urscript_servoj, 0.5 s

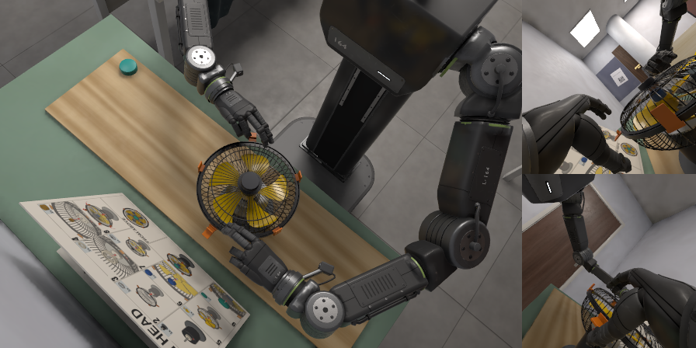R joints 20 62 -44 125 139 -30 -85, 374 -68 176, 13 74 -66, 12 65 75, 71, tips 13 -2 104, 20 81 105, 5 81 105, -8 34 55, -18 33 50. L joints 55 33 -54 68 137 -64 -83, 571 61 185, 1 -70 -71, -2 71 -70, 70, tips 12 3 104, 20 -80 105, 5 -80 106, -8 -34 55, -18 -33 50. Torso joints 730. Base. Camera 721 147 947, -34 -18 -92, -66 74 10
servoj([0.3424, 1.0798, -0.7631, 2.1736, 2.4306, -0.5208, -1.4757]) # right
rq_move(32) # right
set_thumb([0.013, -0.002, 0.104]) # right
set_index([0.020, 0.081, 0.105]) # right
set_middle([0.005, 0.081, 0.105]) # right
set_ring([-0.008, 0.034, 0.055]) # right
set_little([-0.018, 0.033, 0.050]) # right
servoj([0.9644, 0.5695, -0.9438, 1.1842, 2.3979, -1.1141, -1.4554]) # left
rq_move(33) # left
set_thumb([0.012, 0.003, 0.104]) # left
set_index([0.020, -0.080, 0.105]) # left
set_middle([0.005, -0.080, 0.106]) # left
set_ring([-0.008, -0.034, 0.055]) # left
set_little([-0.018, -0.033, 0.050]) # left
set_torso([0.730])
set_base([0.000, 0.000, 0.0000])

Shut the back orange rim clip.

servoj([0.4324, 1.1004, -0.8011, 2.2235, 2.4147, -0.4767, -1.3834]) # right
rq_move(31) # right
set_thumb([0.013, -0.002, 0.105]) # right
set_little([-0.017, 0.032, 0.049]) # right
servoj([1.0496, 0.3641, -1.0043, 0.9737, 2.2945, -1.0791, -1.4581]) # left
set_thumb([0.012, 0.001, 0.105]) # left
set_little([-0.017, -0.033, 0.049]) # left
set_torso([0.731])
